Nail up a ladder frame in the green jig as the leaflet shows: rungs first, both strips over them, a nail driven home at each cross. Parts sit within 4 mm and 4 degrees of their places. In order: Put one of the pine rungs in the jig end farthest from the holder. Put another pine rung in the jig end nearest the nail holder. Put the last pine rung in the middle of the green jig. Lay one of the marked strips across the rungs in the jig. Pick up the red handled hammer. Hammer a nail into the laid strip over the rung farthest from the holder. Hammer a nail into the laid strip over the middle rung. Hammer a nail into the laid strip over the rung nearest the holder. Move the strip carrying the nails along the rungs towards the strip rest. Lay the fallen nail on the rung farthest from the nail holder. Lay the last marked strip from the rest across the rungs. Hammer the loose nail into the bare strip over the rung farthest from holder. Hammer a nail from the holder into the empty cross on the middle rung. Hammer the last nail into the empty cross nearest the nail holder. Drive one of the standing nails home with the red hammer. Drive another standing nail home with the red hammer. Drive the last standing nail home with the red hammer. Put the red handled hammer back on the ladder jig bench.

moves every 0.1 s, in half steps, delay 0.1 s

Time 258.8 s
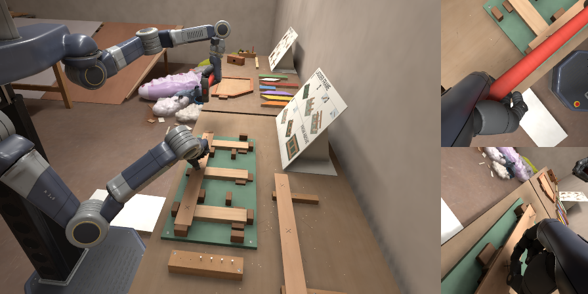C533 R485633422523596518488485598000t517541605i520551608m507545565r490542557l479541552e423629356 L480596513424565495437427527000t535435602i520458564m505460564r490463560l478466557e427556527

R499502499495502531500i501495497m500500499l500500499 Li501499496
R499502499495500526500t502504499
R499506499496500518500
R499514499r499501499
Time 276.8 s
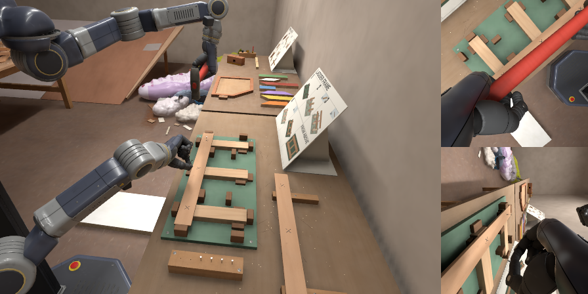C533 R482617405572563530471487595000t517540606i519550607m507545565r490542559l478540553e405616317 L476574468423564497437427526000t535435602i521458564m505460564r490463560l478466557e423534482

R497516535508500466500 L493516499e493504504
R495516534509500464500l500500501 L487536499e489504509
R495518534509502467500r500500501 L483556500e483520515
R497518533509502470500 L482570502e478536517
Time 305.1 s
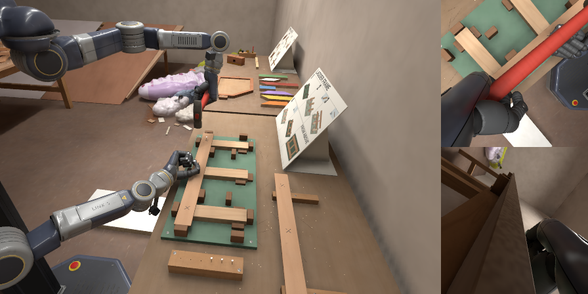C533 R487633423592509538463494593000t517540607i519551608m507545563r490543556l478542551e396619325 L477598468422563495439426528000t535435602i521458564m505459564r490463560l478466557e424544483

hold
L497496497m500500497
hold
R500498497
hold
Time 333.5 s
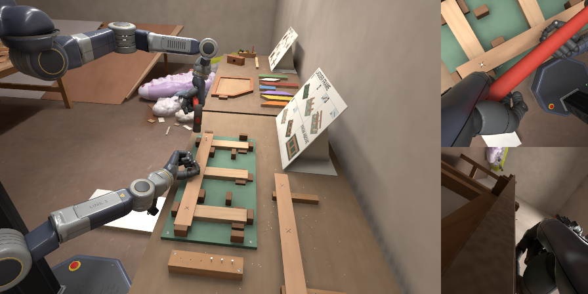C533 R487633422592513538462494592000t518540607i519551608m506544568r490541560l478541554e396619323 L466602463419553476442420518000t535435602i521458564m506460564r490463560l478466557e415546488

R496500499
Rt502504498 Li499499497m500499498
Rt501504498i501496498m500500499r500500499 Lm499499498l500493490
Rm500501498r500500498l501500499
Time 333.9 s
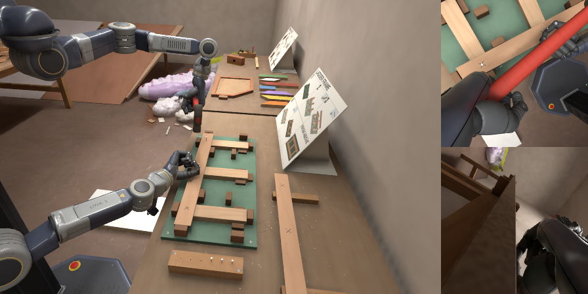C533 R487633422591513538462494592000t518540606i519551608m506544568r490541560l478541554e396619324 L466602463419553476442420518000t535435602i520458564m506460564r490463560l478466557e415546488

Rt500505498r500501498
Li500499497
hold
hold
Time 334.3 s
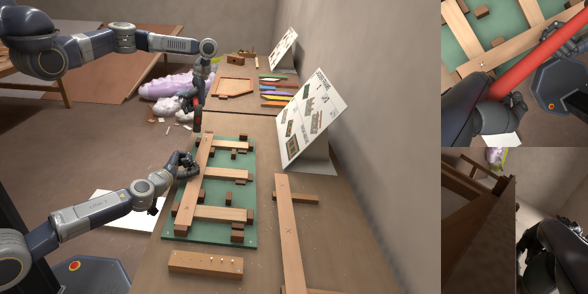C533 R486633422591513538462494592000t517540607i520551608m506545566r490542558l479541553e396619323 L466602463419553476442420518000t535435602i520458564m505460564r490463560l478466557e415546488

R497498500
Li501499497
R496498499
Ll500493491
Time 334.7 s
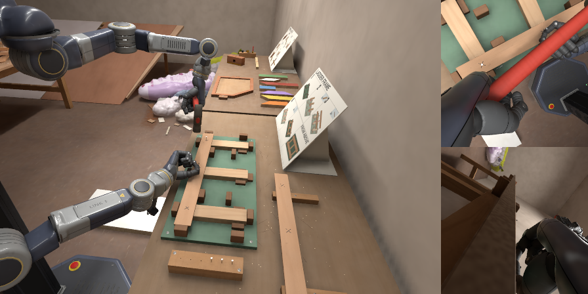C533 R486633422591513538462494592000t517540607i520551608m506545566r490542558l479541553e396619324 L466602463419553476442420518000t535435602i521458564m505460564r490463560l478466557e415546488

Rt501504498 Lm500498498
Rt501503498i500497498
Rm500499501r500499501l500500501
Li500499497
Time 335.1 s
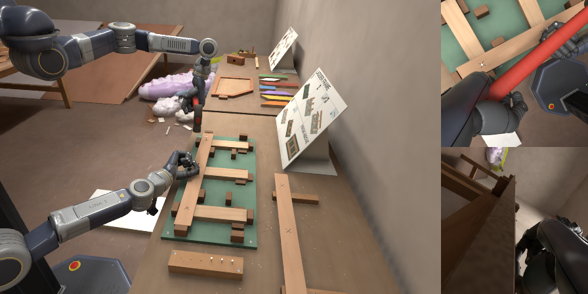C533 R486633422591513538462494592000t517540607i519551608m506545566r490542559l479541553e396619324 L466602463419553476442420518000t535435602i521458564m505460564r490463560l478466558e415546488

Rm500500502
Lm500499498
hold
Rr500500501
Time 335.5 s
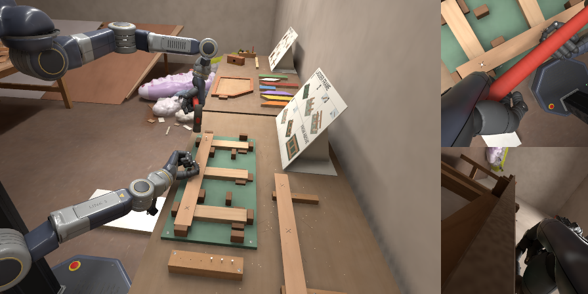C533 R486633422591513538462494592000t517540607i519551608m506544568r490541560l478541554e396619324 L466602463419553476442420518000t535435602i521458564m505460564r490463560l478466558e415546488

R496498499
Li499499497
R497498500
hold
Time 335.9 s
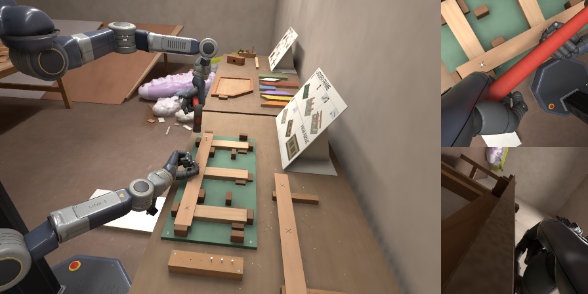C533 R486633422591513538462494592000t517540607i519551608m506544568r490541560l478541554e395619323 L466602463419553476442420518000t535435602i520458564m505460564r490463560l478466558e415546488

hold
Li500499497l499493490
hold
hold
R497496497 Lr499493491
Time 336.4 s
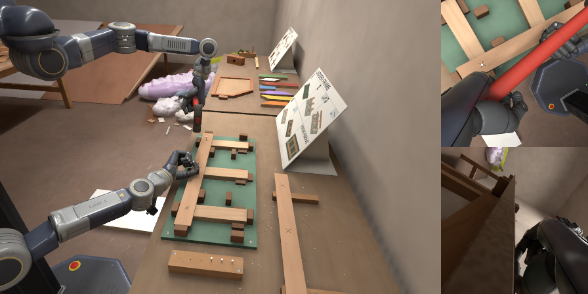C533 R486633422591513538462494592000t517540607i519551608m506544568r490541560l478541554e396619324 L466602463419553476442420518000t535435602i520458564m505460564r490463560l478466557e415546488

R497494497500502497500 Li501499497
R499494499496504490500
R499496499491506483500 Ll500493490
R499498499491506483500
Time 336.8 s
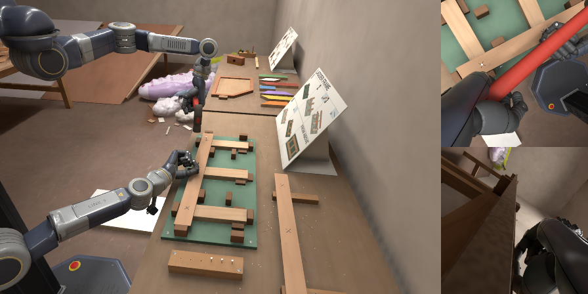C533 R486632422593509536464498593000t517540607i519551608m506544568r490541560l478541554e395619324 L466602463419553476442420518000t535435602i521458564m505460564r490463560l478466557e415546488

R497500497494504486500
R497502497497504492500 Li500499497
R499504499
R499502499 Lr500493492
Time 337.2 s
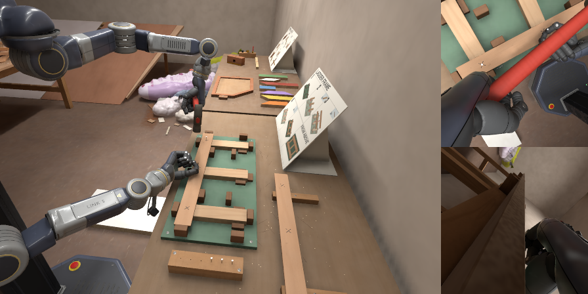C533 R486633422595503533467505594000t517540607i519551608m506544568r490541560l478541554e392619326 L466602463419553476442420518000t535435602i521458564m505460564r490463560l478466557e415546488

hold
L499496499
hold
Rt501504498
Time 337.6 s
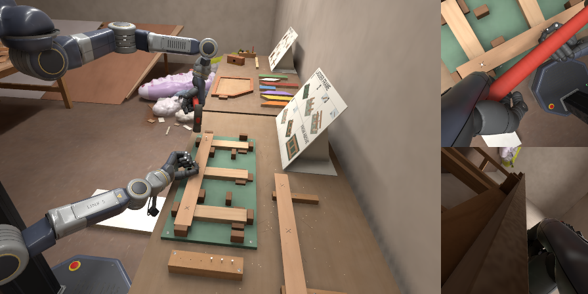C533 R486633422595503533467505594000t517540607i519551608m506544568r490541560l478541554e392619326 L466602463419553476442420518000t535435602i521458564m505460564r490463560l478466558e415546488

Rt501505497m500500499r500500499
Ri501496498m500500498r500501498l500500499 L496516499504498496500i499499497
L483618503539494491500e482522507
L468720508573488484500e487544505
L483598500531496491500i500499497e492522503
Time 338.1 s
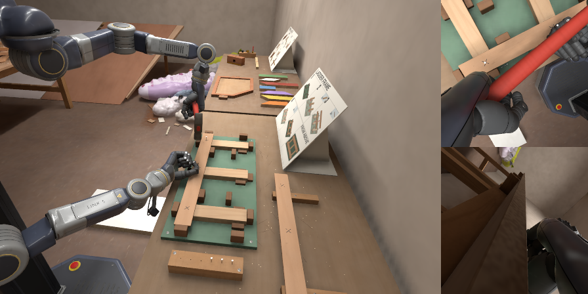C533 R486633422594503533467505594000t517540607i520551608m506544566r490542559l478541554e392620326 L464613464421559481440420506000t535435602i520458564m505460564r490463560l478466558e414548489

Rt501506497m500500499r500500499l501500499 L517368491453508505500m500499498r499493492e501474501
L524304492437510511500e515460493
Rt501505497 L514384488459508502500e511480494
Li501499497
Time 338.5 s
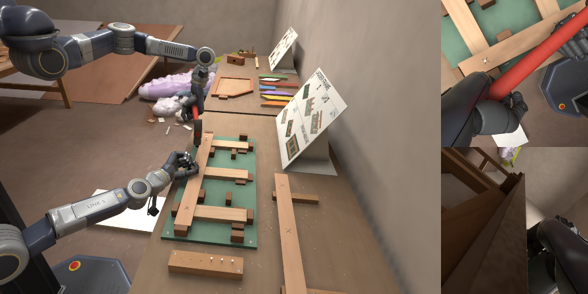C533 R486633422594503533467505594000t517540607i520551608m506544565r490542558l479541553e392619326 L465605463420555478441420514000t535435602i520458564m505460564r490463560l478466557e414546489

hold
hold
hold
hold
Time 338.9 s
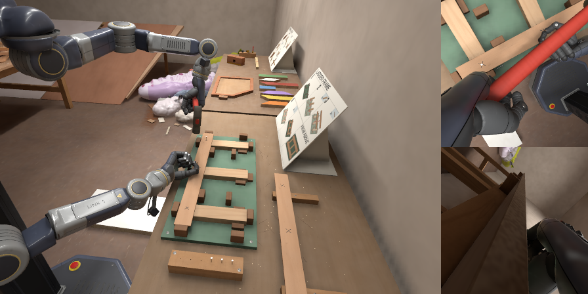C533 R486633422594503533467505594000t517540607i520551608m506544565r490542558l479541552e392620326 L465602463419554476442420518000t535435602i521458564m505460564r490463560l478466557e415546488

R498498496
R498496496
R500494497509498508500
R500494497519498518500
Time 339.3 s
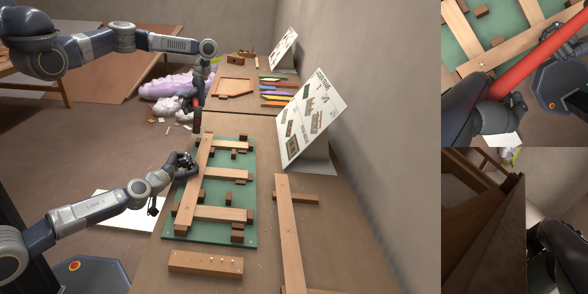C533 R486633422594504533467504594000t517540607i520551608m506544565r490542558l479541552e392620326 L465602463419553476442420518000t535435602i521458564m505460564r490463560l478466557e415546488

R498494496522498518500t501504498i500498499m500500501r499500501l500500501
R497496497517500514500t501503498m500500502 Lr499493492
R497500497510500510500r500500502l500500501
R499504499l500500501
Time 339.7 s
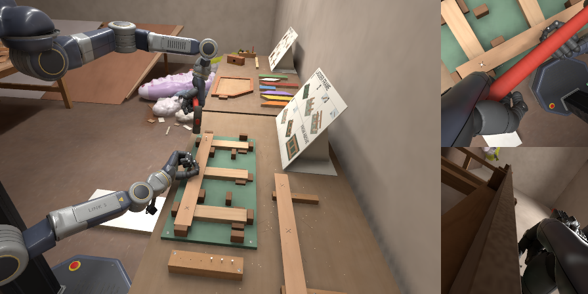C533 R486633422593511535467487593000t518540607i519551608m506544566r490542559l478541553e392620326 L465602463419553476442420518000t535435602i521458564m505460564r490463560l478466557e415545488

hold
hold
Lm500500498
Rt501504497i500497498 Li500499497
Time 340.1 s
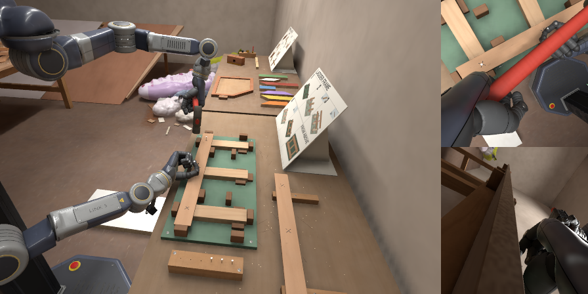C533 R486633422593511535467486593000t517540607i519551608m506544567r490542560l478541554e392620326 L465602463419553476442420518000t535435602i521458564m505460564r490463560l478466557e415545488

Rt502505497i501497498m500500499r500500499l501500499
Ri501496498r500500498
Rt502506497m500501498l500501498 L497496497i500498497
Rt501506497m500501498r500501498 L494494497497494500500
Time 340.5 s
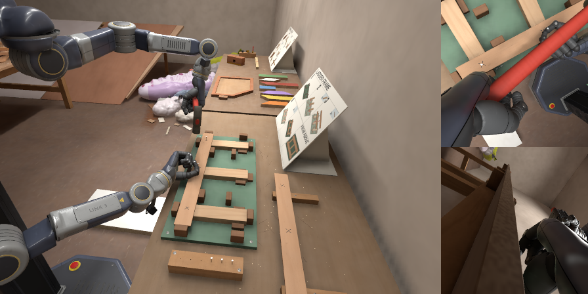C533 R486633422593511535467486593000t518540606i520551608m506544566r490542559l479541553e392620327 L465602463419553476442420518000t535435602i521458564m505460564r490463560l478466557e415546488

Rm500501498l500501498 L490494499500490503500
Rm500500498r499501498
Li500499497
hold
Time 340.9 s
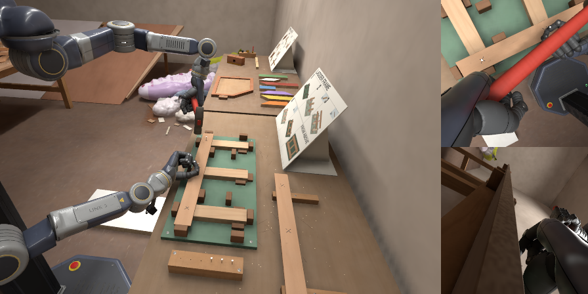C533 R486633422593511535467486593000t518540607i520551608m506545563r490543556l478542551e392620327 L464602463419552473443419514000t535435602i520458564m505460564r490463560l478466557e414545489

Lm500499498
L496516496504498496500
L484610493536492488500e482520510
L473710491569486480500e483542506
L477656492549492483500i500499497e496534502
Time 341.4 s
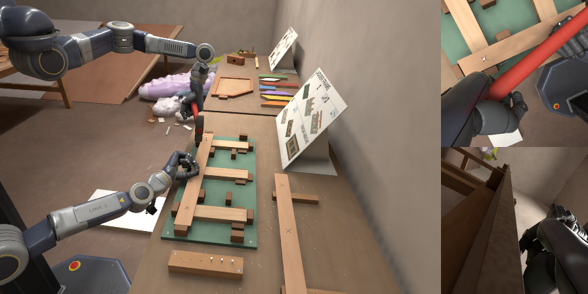C533 R486633422593511535467486593000t518540607i520551608m506545563r489543556l478542551e392620327 L463612463421558478440420502000t535435602i520458564m505460564r490463560l478466557e413547489

L501494499497502494500e492500503
Rt501505497i500496498 L505430515482504505500r499493493l500494489e497484503
Rm500500501r500500501l500499501 L504464507
Ri501497498 L500498500500500500500r499493493
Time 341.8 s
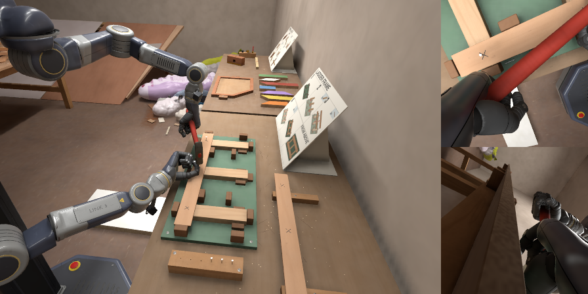C533 R487633422593511535467486593000t517540607i519551609m506545563r489543556l478542551e392620327 L462624463425564484436423492000t535435602i520458563m505460564r490464560l478466558e411549490

Rm500500502r500499501
Ri501496497m500500501
Rt502506496 Li501499498
Rm500500499r500501499l501501499
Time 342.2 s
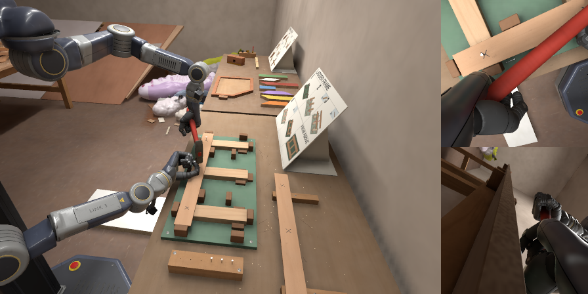C533 R487633422593511535467486593000t518540607i520551608m506545564r490542557l478541552e392620326 L462624463424563485437423491000t535435602i520458563m505460564r490463560l478466557e412549490

L499500499
Rm500500499r500501499 L499506499
L499510499
L499508499
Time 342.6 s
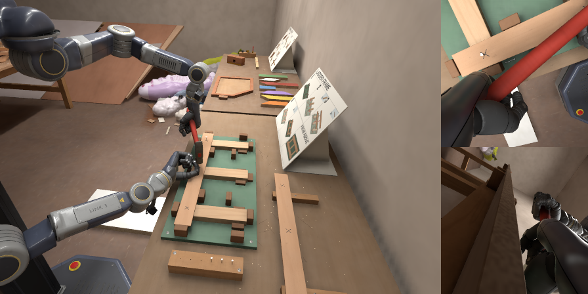C533 R487633422593511535467486593000t517541607i519551608m506545564r490543556l478542551e392620326 L462625463424563485437423491000t535435602i521458564m505460564r490463560l478466557e412550490

L499506499
L499504499
L499502499
L499500499i500499498
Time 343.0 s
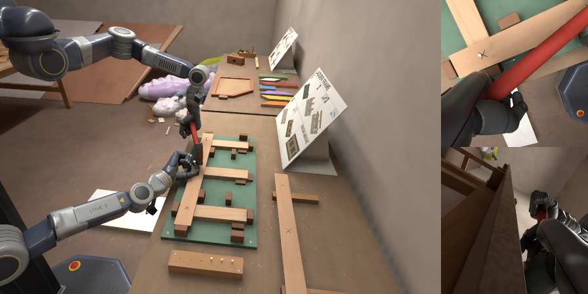C533 R487633422593511535467486593000t517541607i519551608m506545563r490543556l478542551e392620326 L462627463424563484437423491000t535435602i521458563m505460564r490463560l478466557e412551489

Lr500493493l500494489
Lm500499499
hold
Rt502505497
Rt501504497i500497498m500500501r500499501l500499501 Li500499498
Rt501503498m500500502l500499502
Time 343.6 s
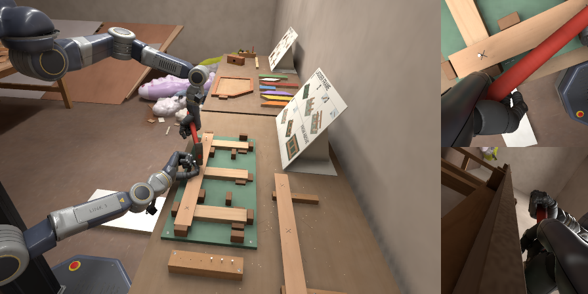C533 R487633422593511535467486593000t517541607i519551608m506545563r490543556l478542551e392620326 L462627463424564484437423492000t535435602i521458563m505460564r491463560l478466557e412551490

Ri500498499m500499503r500499502 Lr499493494
Rm500499503r500499502l501499502
R497496497t501502499r500499502l501499502
Rm500500502r500500502
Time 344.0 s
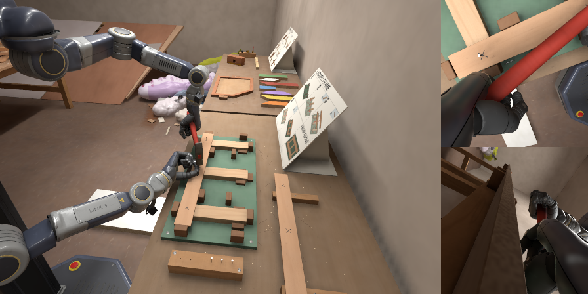C533 R487633422593511535467486593000t517540607i519552608m506544566r490542559l478541553e392620326 L462627463424564484437423492000t535435602i521458564m505460564r490463560l478466557e412551490

R499494499m500500502r500500502l500500502
R497492497 Lr499493493
hold
R497492500m500500501
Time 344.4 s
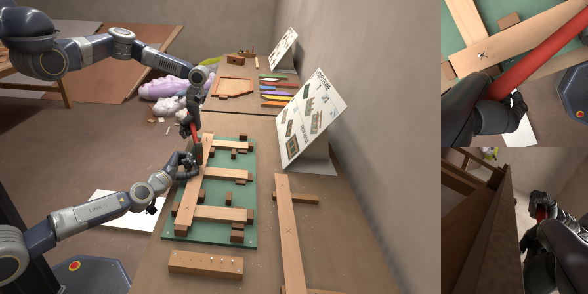C533 R486633421593512535467486593000t518540607i519552608m507543568r490541561l478540555e392620326 L462627463424564484437423492000t535435602i521458564m505460564r490463560l478466557e412551490

hold
Rm500500501r500500501
Lm500500498
hold
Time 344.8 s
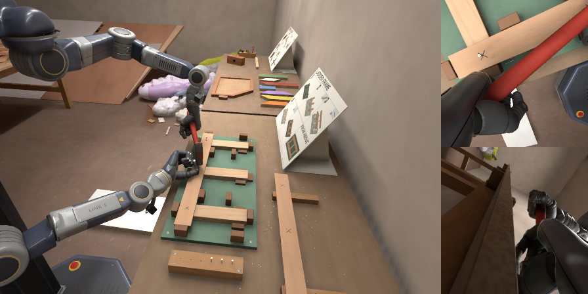C533 R486632422593511535467486593000t518540607i519551608m507543569r490541561l478540556e392620326 L462627463424564484437423492000t535435602i521458564m505460564r490463560l478466557e412551490

hold
Rt500506496i501494496
Rt501512492i502489492m500501499r500500499
Rt502518487i504483487m500501498r500500497l501501498
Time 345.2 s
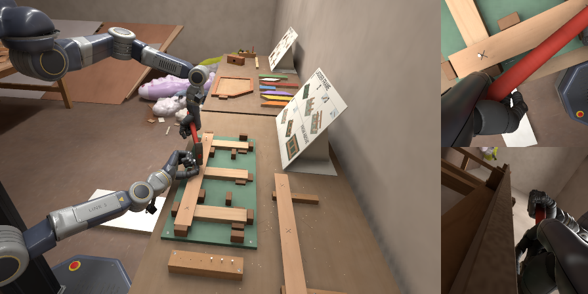C533 R486632422593511535467486593000t518540607i519551608m507543569r490541562l478540556e392620326 L462627463424564484437423492000t535435602i521458564m505460564r490463560l478466557e412551490

Rm500500497
Rm500500497r500501497l501501498
Rt502519487m500500497r500501497l500500498 Lm500499499
Rm500500497l500500498
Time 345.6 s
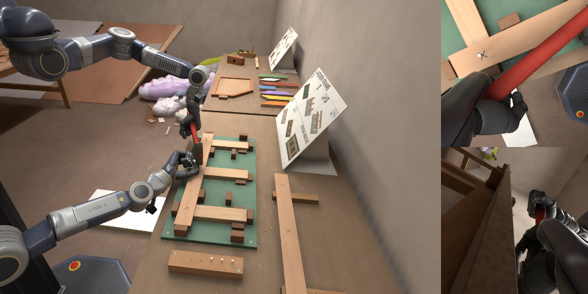C533 R486632422593511535467486593000t518540607i519551608m507544566r490542559l479541554e392620326 L462627463424564484437423492000t535435602i521458564m505460564r490463560l478466557e412551490

hold
Rt501516489i503485489m500501499r500501499l500501499
Rt501513492i502488492
Rt501510494i502491494m500500501r500500501l500500501
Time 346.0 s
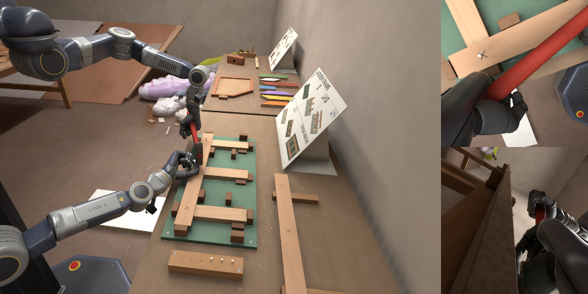C533 R486632422593511535467486593000t518541607i519551608m507544563r490543557l478541552e392620326 L462627463425564484437423492000t535435602i521458564m505460564r490463560l478466557e412551490

Rt500507496i501494496m500499503r500499502 Lr500493493
R497498497t500505497i501496497m500499504r500499503l501499503
Li500499499
R499500499i501495497m500500503r500499502l501499502
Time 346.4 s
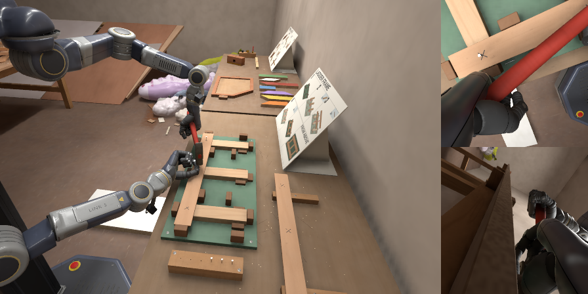C533 R486632422593511535467486593000t519540607i520551608m507544566r490542559l478541553e392620326 L462627463424564484437423492000t535435602i521458564m505460564r491463560l478466557e412551490

R499502499 Lr499493493
Ri500495497m499500500 Ll500493489
R497504497r500500499l500500499
Rm500500498 Li500499498
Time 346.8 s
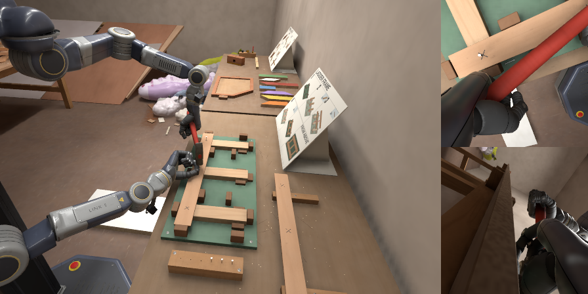C533 R486632422593511535467486593000t519540607i520551608m506544569r490541561l479540555e392620326 L462627463425564484437423492000t535435602i520458564m505460564r490463560l478466557e412551490

hold
Rt500506496i501494496 Lm500499498
Rt500507496
Ri501493496
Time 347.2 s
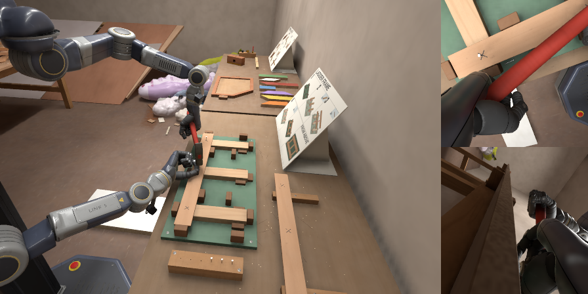C533 R486632422593511535467486593000t518540607i519551608m506544567r490541560l479540554e392620326 L462627463424564484437423492000t535435602i520458564m505460564r490463560l478466557e412551489

Rt501508495i502493495m500500501
Ri502492495
R499502499t500509494
hold
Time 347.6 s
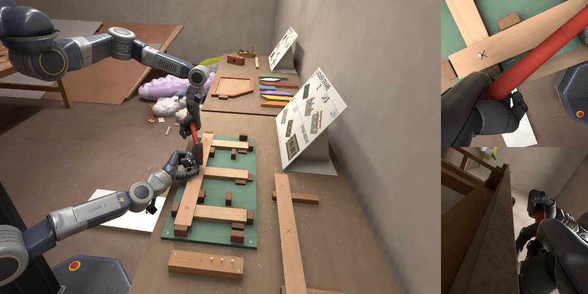C533 R486632422593511535467486593000t519541607i521551608m506544567r490541560l479540554e392620326 L462627464425564484437423492000t535435602i520458564m505460564r490463560l478466557e412551490

R497504497t501505497i501495497r500500501l500500501
R499506499
R499506499t501504497i501496497m500500502r500500502l500500502 Li501499498
hold
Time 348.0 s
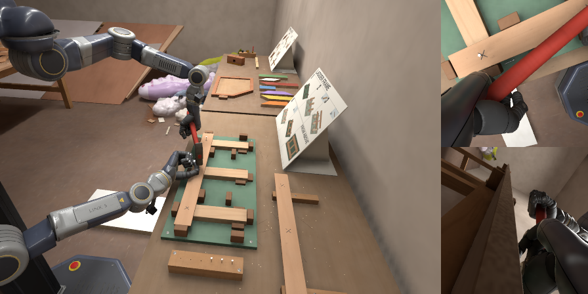C533 R486633422593511535467486593000t517540607i519551608m507544568r490541560l478540555e392620327 L462627463425564484437423492000t535435602i520458564m505460564r490463560l478466557e412551490

hold
hold
L499498499m500500498
Li500499498
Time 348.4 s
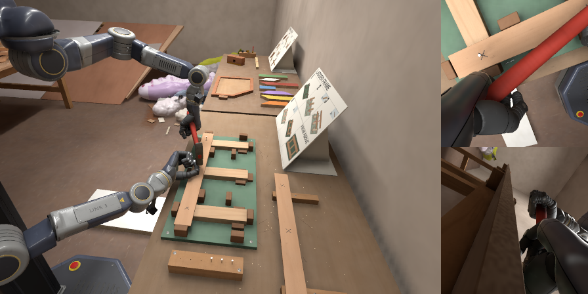C533 R487633422593511535467486593000t517540606i519551608m507544569r490541562l478540556e392620327 L462627463424564484437423492000t535435602i521458564m505460564r490463560l478466557e412551489

hold
hold
L499482499
L500466500499502499500
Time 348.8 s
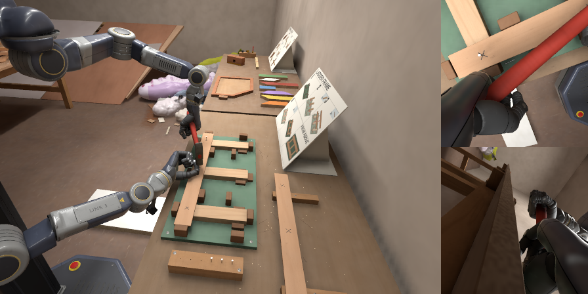C533 R486633422593511535467486593000t517540606i519551608m507544569r490541562l478540556e392620327 L462627463425564484437423492000t535435602i521458564m505460564r490463560l478466557e412551490

L508448500496506499500m500499499
Rt502505498i500496498m500500501r500500501 L517436502491512497500i500499498e510470496
L526428505487518496500
Ri501496498 L530422506486520497500
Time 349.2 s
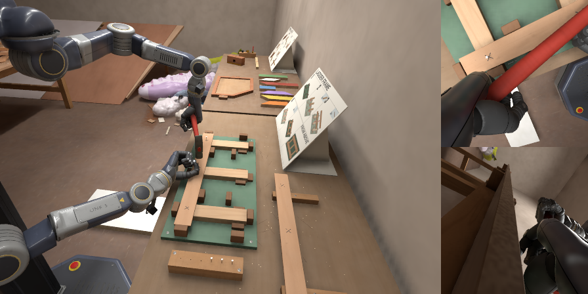C533 R486633422593511535467486593000t517540606i519551608m507544570r490541562l478540556e392620327 L464618464424563487437423496000t535435602i521458564m505460564r490463560l478466557e413546489

L528418505482520499500
L526418505477518501500i500499498e525480485
L521418504475514501500e525482485
L517422502473510502500l500493490e527486484
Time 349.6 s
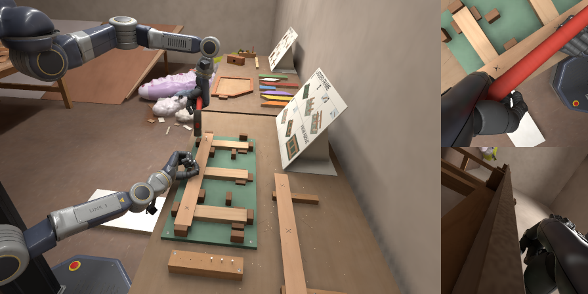C533 R486633422593511535467486593000t517541606i519552608m507544570r490541563l478540556e392620327 L471600466422562491438423514000t535435602i521458564m505460564r490463560l478466557e418541486

L511438503476508502500e525494485
L507456501482506502500e524496487
L504476498
L500490497494500500500
